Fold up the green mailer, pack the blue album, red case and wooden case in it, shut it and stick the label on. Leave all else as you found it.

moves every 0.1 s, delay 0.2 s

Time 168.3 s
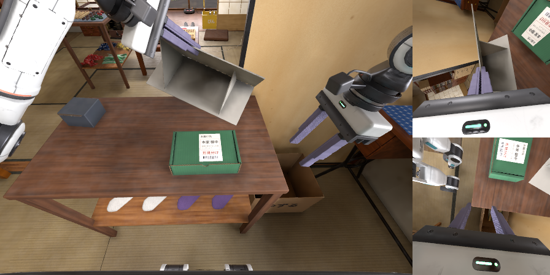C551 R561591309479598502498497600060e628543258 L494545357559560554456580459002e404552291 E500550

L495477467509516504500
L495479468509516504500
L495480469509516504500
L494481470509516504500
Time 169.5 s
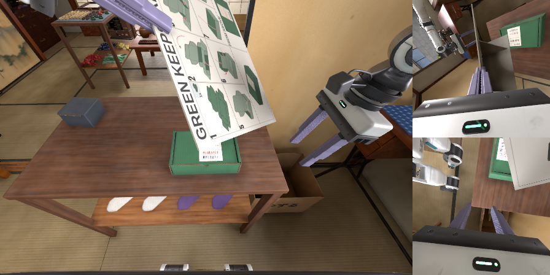C551 R561591309479598502498497600060e628543258 L484523319576561522435571527002e394544287 E500550

L487490479506517504500
L486492481506517504500e495488497
Re500500500 L484494482505516505500e489482492
L483494483505515506500e489480491
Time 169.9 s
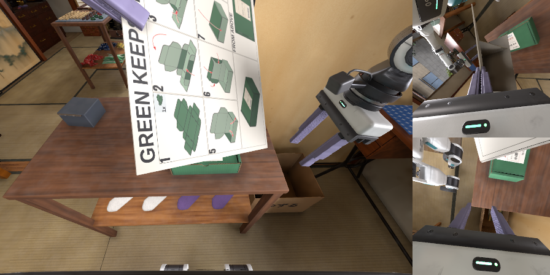C551 R561591309479598502498497600060e628543258 L479519309574567506440563549002e395539287 E500550

L483495485505515505500e489481490
L481497487505516504500e490481490
L479499489504516505500e492482491
L478501491503515506500e498486496
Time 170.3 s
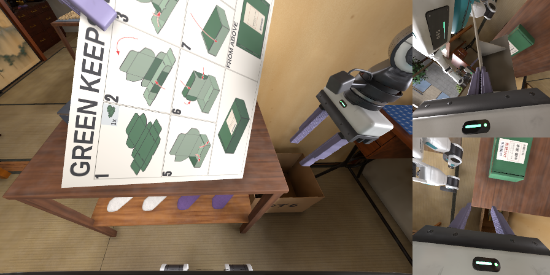C551 R561591309479598502498497600060e628543258 L471517302567574492449554567002e391531284 E500550

L477503494503515506500e499487497
L477505496503516506500e492479488
L477506498503515506500e487468479
L477507500502512506500e487463473
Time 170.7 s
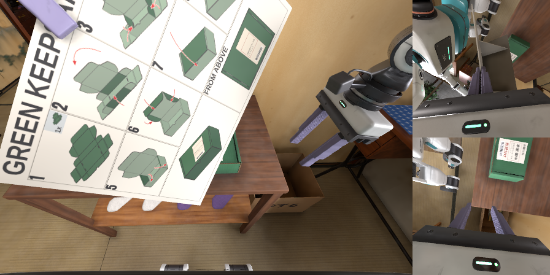C551 R561591309479598502498497600060e628543258 L461518299555581479462546580002e389524282 E500550

L477508503502511505500e491462473
L476510506502511505500e497462475
L475512507501511506500e504461477
L474514509501511507500e511461481
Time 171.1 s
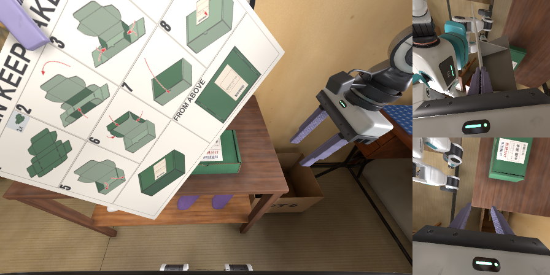C551 R561591309479598502498497600060e628543258 L449523299539587470477541588002e385505269 E500550

L473516511501510507500e516464487
L470520514500511508500e521470494
L465525519499512510500e526476503
L462527523499512511500e526485513
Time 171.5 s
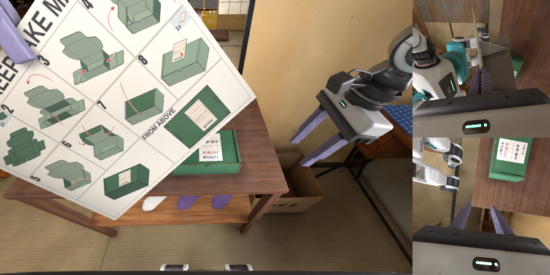C551 R561591309479598502498497600060e628543258 L439529303526590465486539591002e389493264 E500550

L462529525499511511500e523495521
L464532526498510512500e519506526
L466533527497509512500e518513529
L468533528497509511500e517518531
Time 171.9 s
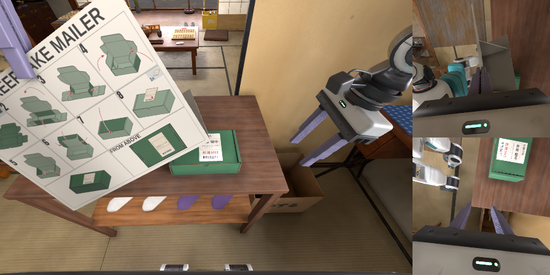C551 R561591309479598503498497600060e628543258 L421542315500592460496540591002e402487270 E500550

L469534529497508511500e516525534
L471536529496507513500e517532534
L474538527495507514500e519536534
L479535523496507513500e518534528
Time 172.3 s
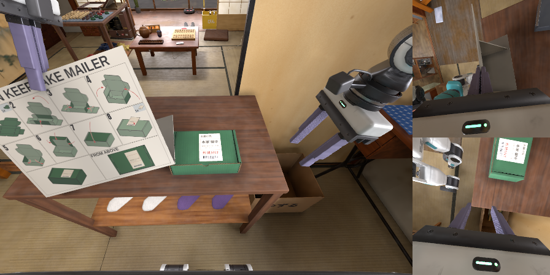C551 R561591309479598503498497600060e628543258 L409555327481588457499544590002e407493280 E500550

L488526514497506511500e513526519
L495518506497504508500e508518513
L499514502e503511507
L500513500e497509503
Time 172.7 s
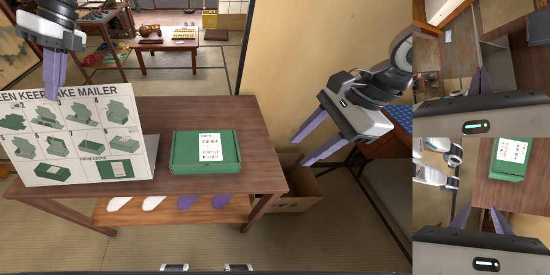C551 R561591309479598502498497600060e628543258 L401567335461580455499548588002e415506291 E500550

L500510499e496508502
L500505499499500500500e498506502
hold
L500501500500500499500
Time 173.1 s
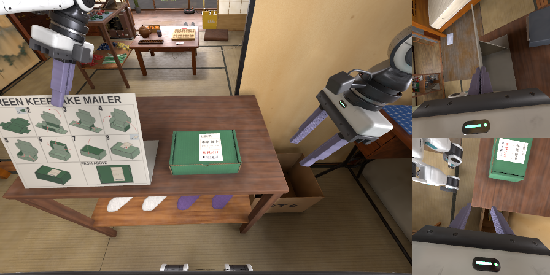C551 R561591309479598502498497600060e628543258 L401572335459579454498549587002e414511293 E500550

hold
hold
L500501499500500500527
hold
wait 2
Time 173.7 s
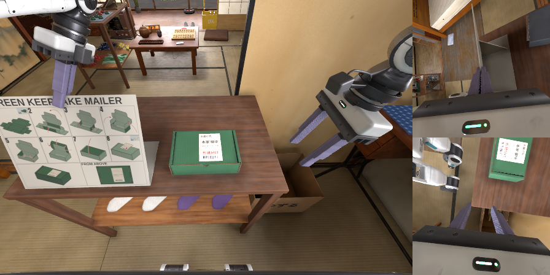C551 R561591309479598502498497600060e628543258 L401573335458578454498550587002e415511293 E500550

hold
hold
hold
hold
L501498501501500500500
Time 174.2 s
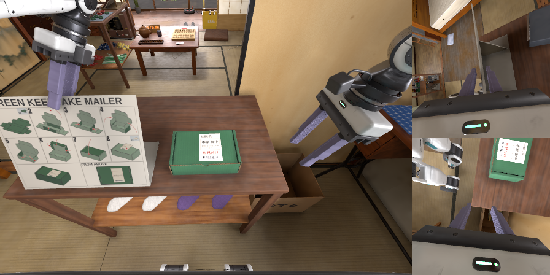C551 R561591309479598502498497600060e628543258 L401573335458579454498550587029e414511293 E500550

L503493504504500500500
L506487508508500500500
L510481511512500500500
L515476508512501500530
L520474494507500500500
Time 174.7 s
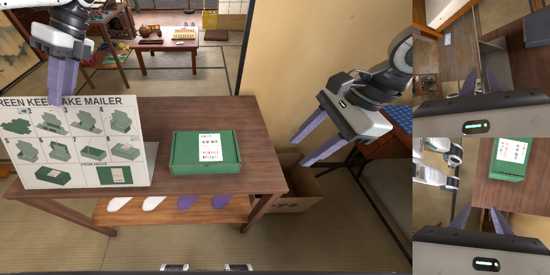C551 R561591309479598502498497600060e628543258 L403569338458582461498542591029e413506290 E500550

L524477480
L525482470e493479484
L524486465499500500500e491480482
L523489462e490483482
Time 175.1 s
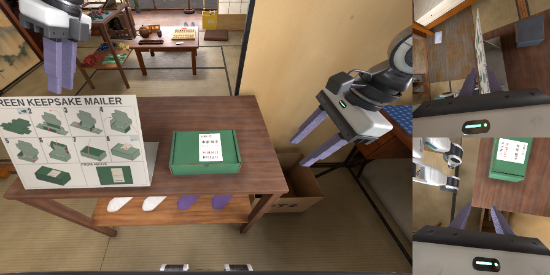C551 R561591309479598502498497600060e628543258 L411559335458586469499533594029e411499286 E500550

L523491461e491485483
L523491461e492486484
L519492467e495489487
L510496482
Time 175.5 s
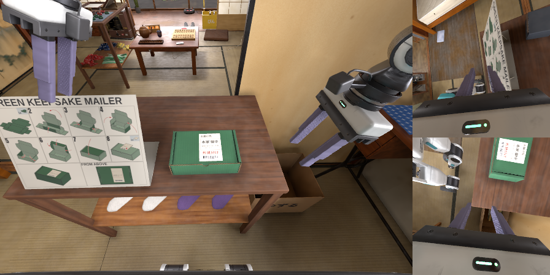C551 R561591309479598502498497600060e628543258 L422554317458585470499533594058e406489276 E500550

hold
hold
hold
hold
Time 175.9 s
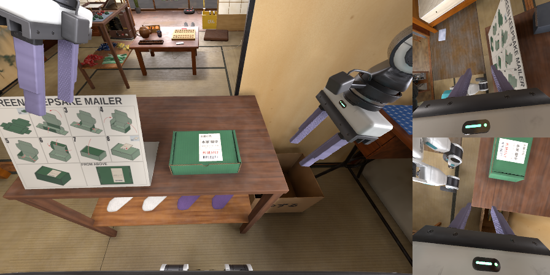C551 R561591309479598502498497600060e628543258 L426552310458585469499533594059e405488274 E500550

hold
hold
hold
hold
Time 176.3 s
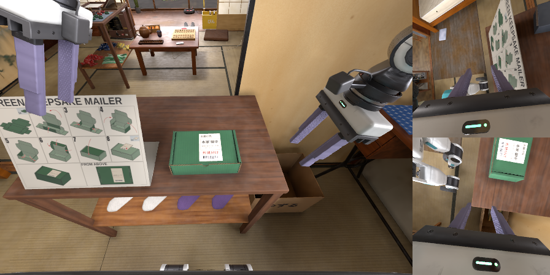C551 R561591309479598502498497600060e628543258 L426552310458585469499534594059e405488274 E500550

hold
hold
hold
hold
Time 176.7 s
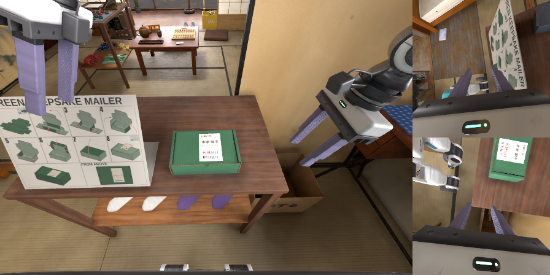C551 R561591309479598502498497600060e628543258 L426552310458585469499534594059e405488274 E500550

done
